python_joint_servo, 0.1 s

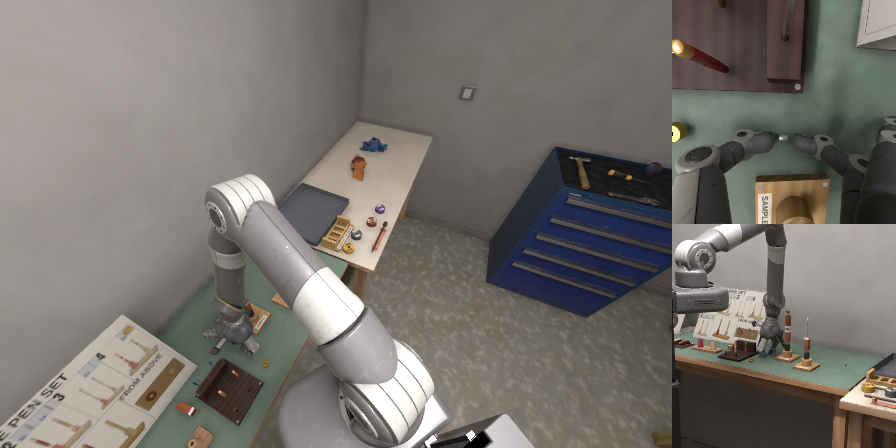R joints -15 60 14 111 -11 9 -7, 459 266 865, -3 19 -98, 82 57 8, 20, tips 0 -24 157, 30 124 157, 0 20 159, -30 124 157. Torso joints 965. Base. Camera 10 118 1834, 60 -33 -73, -48 -88 0
arm.servo_j([-0.265, 1.050, 0.239, 1.935, -0.191, 0.149, -0.117])
arm.gripper.move(0.020)
arm.move_thumb(0.000, -0.024, 0.157)
arm.move_index(0.030, 0.124, 0.157)
arm.move_middle(0.000, 0.020, 0.159)
arm.move_ring(-0.030, 0.124, 0.157)
torso.move(0.965)
base.move(0.000, 0.000, 0.000)

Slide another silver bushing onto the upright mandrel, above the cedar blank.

arm.servo_j([-0.266, 1.052, 0.239, 1.935, -0.190, 0.145, -0.116])
arm.gripper.move(0.009)
arm.move_thumb(0.000, -0.018, 0.155)
arm.move_index(0.030, 0.116, 0.163)
arm.move_middle(0.000, 0.011, 0.155)
arm.move_ring(-0.030, 0.116, 0.163)
base.move(0.000, 0.000, 0.001)
